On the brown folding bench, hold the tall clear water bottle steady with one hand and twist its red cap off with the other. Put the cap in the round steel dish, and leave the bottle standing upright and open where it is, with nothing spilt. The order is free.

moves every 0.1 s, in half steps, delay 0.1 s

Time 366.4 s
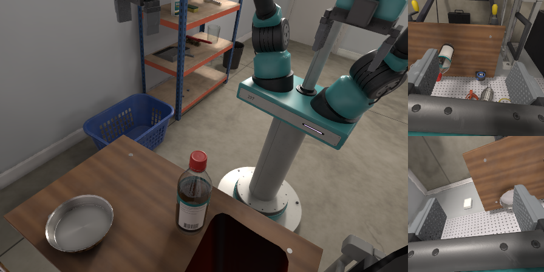C540 R470552412501600499576499435094 L575539365500600500576500435094

hold
R502500497500502500500 L498504499502498501500
R505502491500506500500 L496510495506494501500
R511504478500512500500 L493522489514488504500
R518506467500520500500 L487534483522482506500
R524508456500528500500 L483544478529474510500
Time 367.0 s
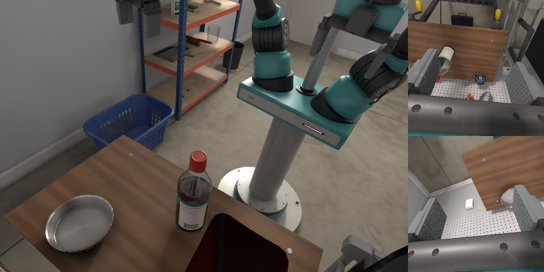C540 R472553409501600499571499430094 L574543363498600507580506440094

R528510449500532500500 L478552475533470511500
R529510445500534500500 L477554472535468512500
R529510445500534500500 L476556474535466512500
R532510444499534502500 L477556472537466513500
R532512444499534502500 L477554472537468513500
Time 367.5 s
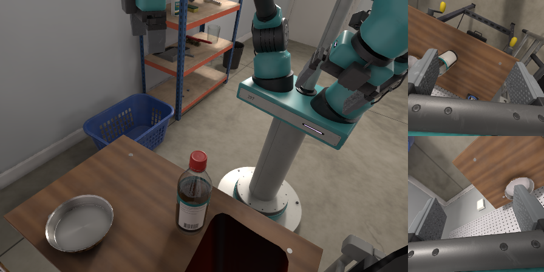C540 R479556395501600500547499412094 L568557357481592535591529471094

R529512445500534500500 L476554474535468512500
R528512447500534500500 L476554474535468512500
R531512446500534500500 L474554473537468513500
R532512444498534499472 L474556473538468511500
R529516445498534499500 L474554473538466511500
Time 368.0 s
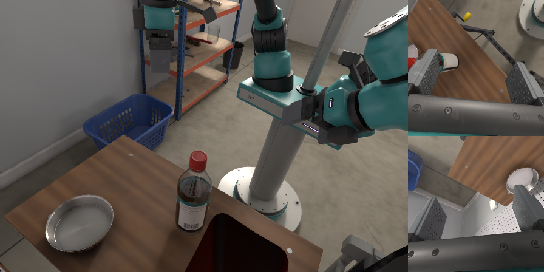C540 R488559380500600500516500401094 L561572349458572555590543512094

R530514448500534500500 L474554473535466512500
R531516446500536500500 L473556472535466512500
R530516448499534502500 L473554474535468512500
R531516446499534502500 L473554474537468513500
R529516445500534500500 L470554472537468513500
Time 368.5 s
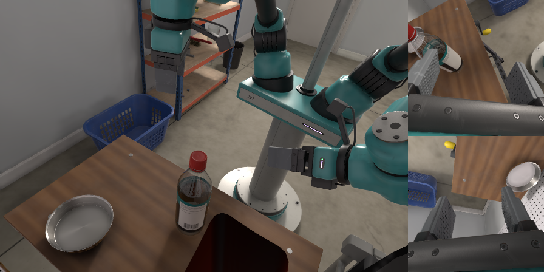C540 R496563365500600500483500401066 L553587342434547558575540552094

R528518447500534500500 L469554474535468512500
R530518448500534500500 L468554476535466512500
R530520448500534500500 L467554477537466513500
R531522446500534500500 L464554478537468513500
R530522448499534502500 L460552481537468513500
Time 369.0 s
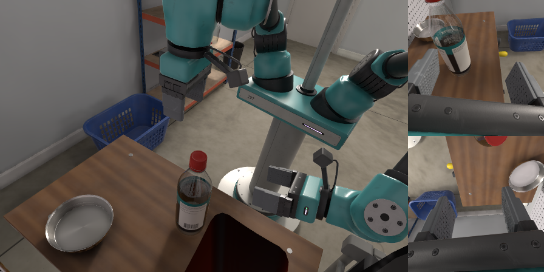C540 R504568351500600500452500412066 L545602335413520546550524583094

R527524448499534502500 L457550483535466512500
R524522454498530499500 L458542488531470510500
R520518463498524499500 L462534493525476508500
R515512476500518500500 L468522499516486505500
R509510485500512500500 L476514502508494502500
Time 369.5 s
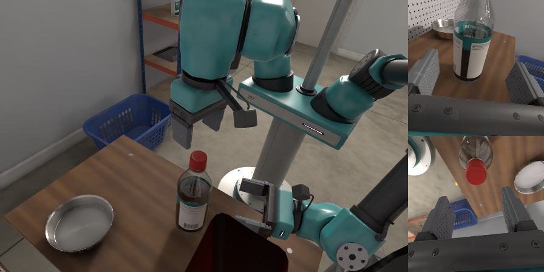C540 R510573339500600500430500428066 L534613332403501525525501597094

R503506490 L484508504
hold
R500500500500500500500
hold
R500500500500500500494
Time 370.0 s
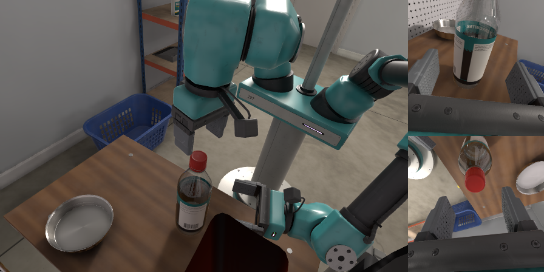C540 R511574337500600500427500431066 L531615332403500523523500597094

R501502498 L493500500
R504508498500500500494 L482500503500500500494
R504518498 L465500507
R504530498 L450500509498500499494
R502538497500500500497 L439500512498500499496
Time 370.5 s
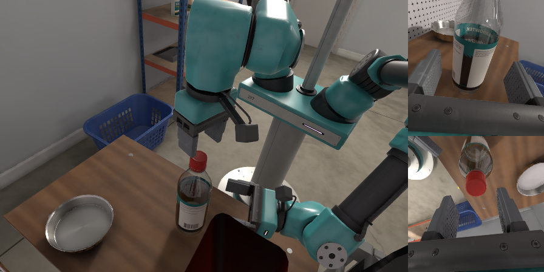C540 R512577337500600500427500431054 L525615333403500524524500597086

R501540498 L438500514
R500538500 L441500513
R500530500 L452498510
R500524500 L464500509
R500516500 L476500504
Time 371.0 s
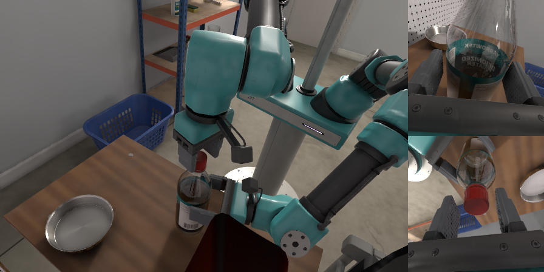C540 R512587336500600500427500431051 L510615337403500524524500597084

R500508500 L487500502
hold
hold
L502500501500500500494
hold
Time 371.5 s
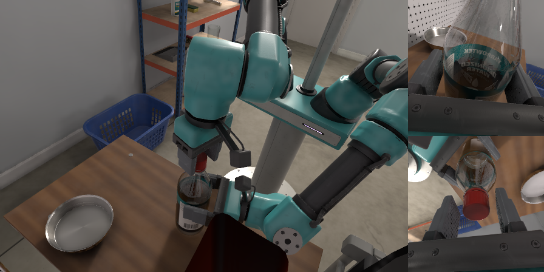C540 R512588336500600500427500431051 L508614337403500524524500597084

L500500500500500500494
hold
L500500500500500500494
hold
L500502500500500500494
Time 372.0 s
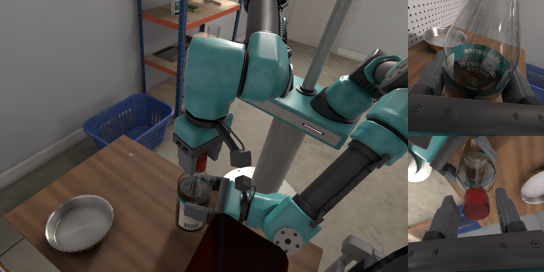C540 R512588336500600500427500431051 L508614337403500524524500597072

hold
hold
R498502499500500500477
R498502499500500500460
R497502501500500500460
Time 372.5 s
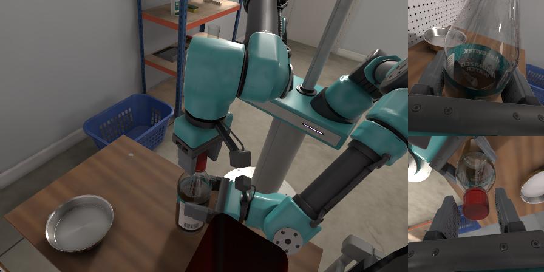C540 R512588336500600500427500431045 L508614337403500524524500597072

R500500500500500500460
hold
R500500500
R500500500500492500500
R500500500500480500500
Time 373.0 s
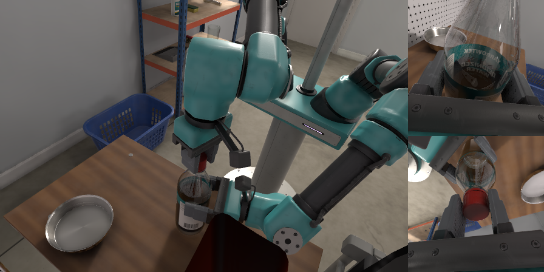C540 R512588336500600500428500431033 L508614337403500524524500597072

R500500500500460500500
R500500500500442500500
R498500499501424498500
R498500499501408498500
R500500500501400498500
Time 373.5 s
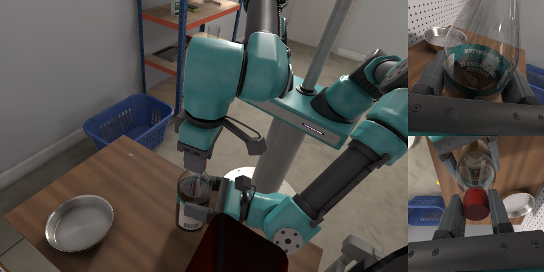C540 R512588336500600500471500404033 L508614337403500523523500597072

R500500500502398501500
R500500500502400501500
R500500500503400499500
R499500502503396499500
R499500502502396501500
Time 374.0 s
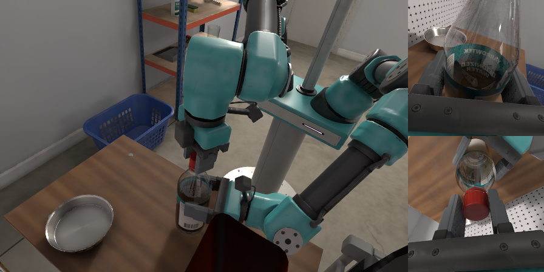C540 R512588336500600499561499421033 L508614337403500523523500597072

R500500500502400501500
R498500499503400502500
R498500499503398502500
R499500502503398502500
R499500502502398504500
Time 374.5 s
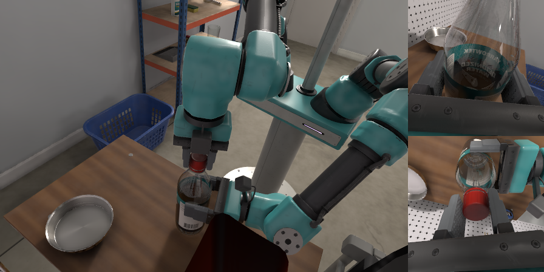C540 R512588336501600499600499504033 L508614337403500523523500597072

R500500500501398503500
R498500499501398503500
R498500499501398503500
R498500499501398503500
R498500499501398503500
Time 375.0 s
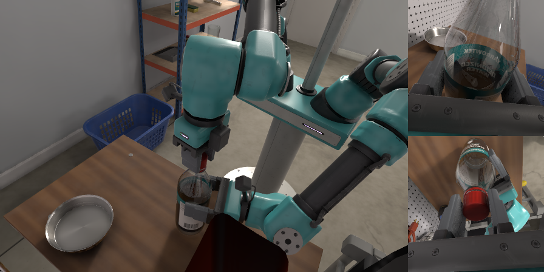C540 R512588336501600500555499584033 L508614337403500523523500597072

R498500499501398503500
R500500500501398503500
R500500500499398502500
R498500499499398502500
R498500499500398500500
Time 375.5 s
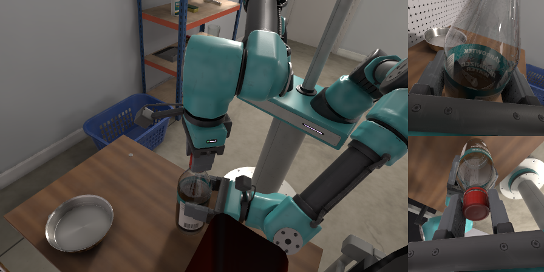C540 R512588336501600500463500593033 L508614337403500523523500597072

R500500500500402500500
R500500500499416502500
R500498500500434500500
R500494500500464500500
R500492500500488500500
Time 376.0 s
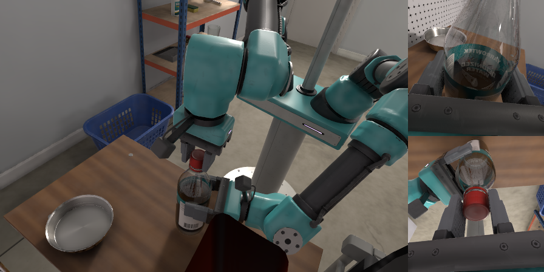C540 R512587336500600500409500542033 L508614337403500524524500597072

hold
hold
hold
R500488500
R500478500
R499470502
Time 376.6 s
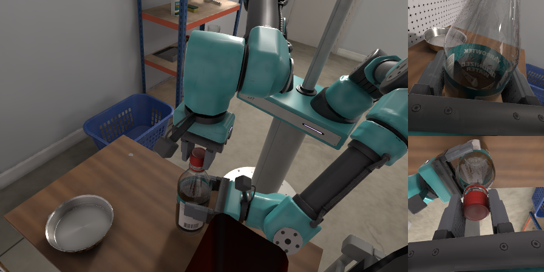C540 R512586336500600500408500540033 L508614337403500524524500597072

R493466503 L500502500500500500522
R471470506496502502500
R445480506491504506500
R420492505488506509500
R408504500488508509500
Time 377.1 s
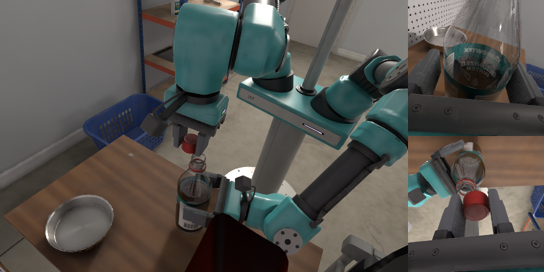C540 R505578337498600497409499542033 L508615337403500524524500597094

R400516500487508511500 L507500497
R403522497485506510500 L516498496
R404528496485506510500 L532498494
R406538492485508510500 L546500490
R413546489485506510500 L563500485
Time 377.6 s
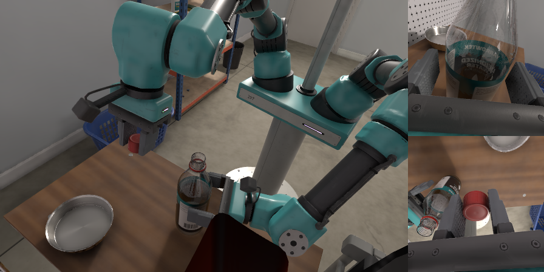C540 R480582337489598485412498548033 L512615336403500524524500597094

R416552488485506510500 L574500482
R424562486485506510500 L574500482
R429570485483506508500 L565500486
R439576484483506508500 L546500490
R449582483483508508500 L526500492
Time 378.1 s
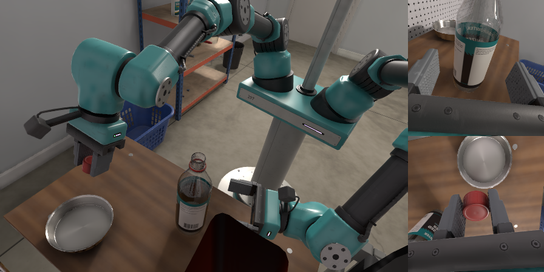C540 R458597334480594472415498553033 L530615332403500523523500597094

R461588483483508508500 L511500497
R473590483483506508500
R486578489489504507500
R495564492493502503500
R498544496496500502500
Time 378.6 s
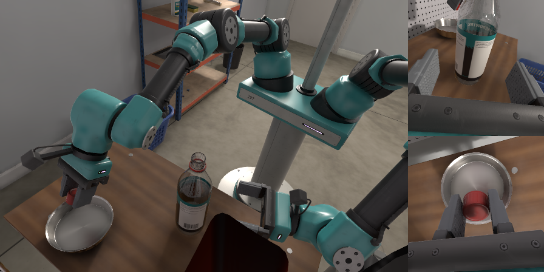C540 R448620330471588461419500559033 L534615331403500524524500597094

R501528498
R501512498
hold
hold
hold
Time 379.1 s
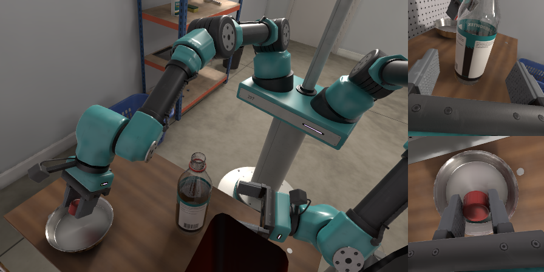C540 R447627330470587460419500559033 L533615331403500524524500597094

R504510500
R507522500
R507536500
R507546500
R506546501498500499500
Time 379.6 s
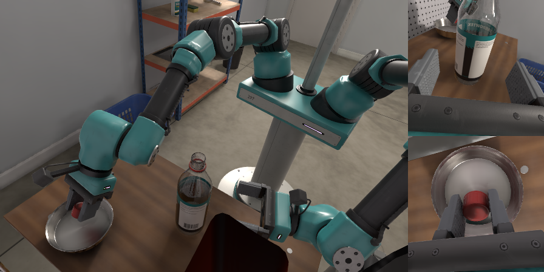C540 R449631330470587460419500559033 L533615331403500524524500597094

R503538502
R502526501
R500514500
R500504500
R500504500500500500521
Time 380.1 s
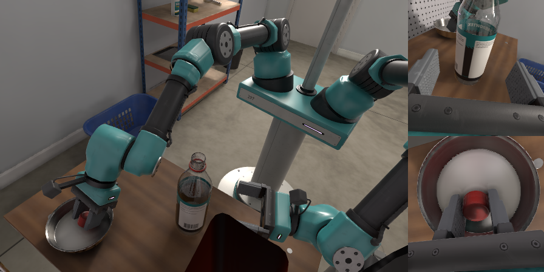C540 R450639330471586459419500559033 L533614331403500524524500597094

hold
hold
hold
hold
hold
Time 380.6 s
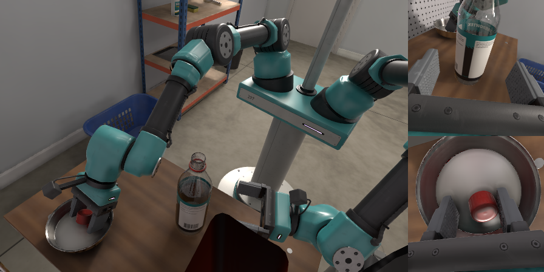C540 R450640330471586459419500559054 L533615331403500524524500597094

hold
R500490500
R500478500
R501454503
R502436504
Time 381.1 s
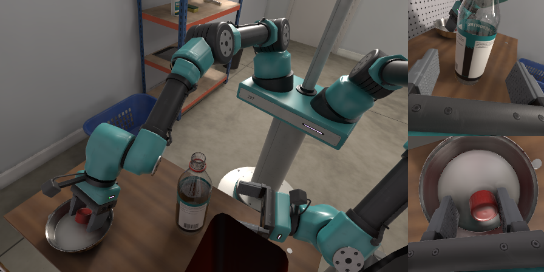C540 R450637330471586459419500559054 L533615331403500524524500597094

R506418509
R511414513
R509430512
R506462509
R504484505
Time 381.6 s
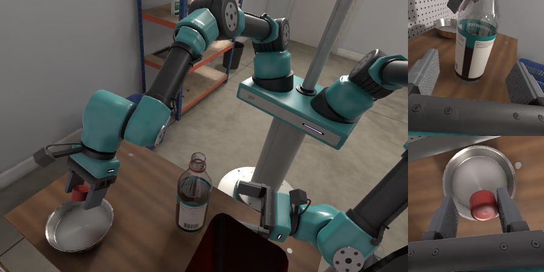C540 R451618332471586459419500559054 L533614331403500524524500597094

hold
hold
hold
R498510499
R498520496
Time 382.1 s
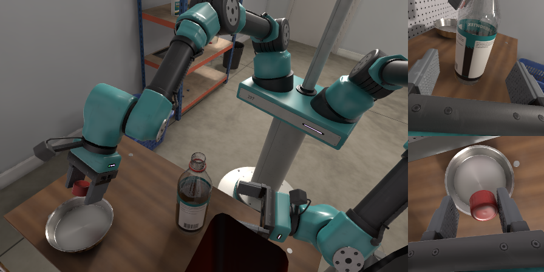C540 R452616333471586459419500559054 L533614331403500524524500597094

R497536493
R496548491
R495558490
R495552490500500500500
R497552493
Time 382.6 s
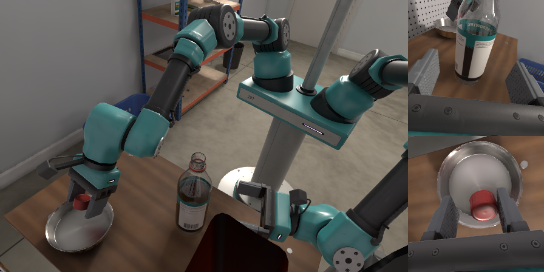C540 R451628331471587459419500559054 L533615331403500524524500597094

R499550495
R499544495
R498536496
R498522499
R498514499
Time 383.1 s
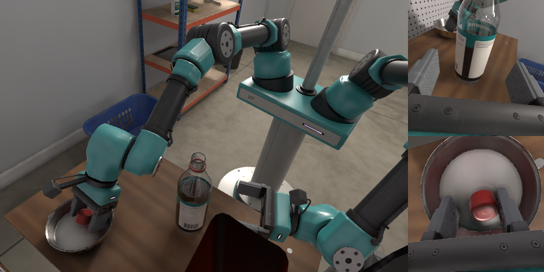C540 R450639330471587459419500559054 L533615331403500524524500597094

hold
hold
R498504503
R494504506
R491504506
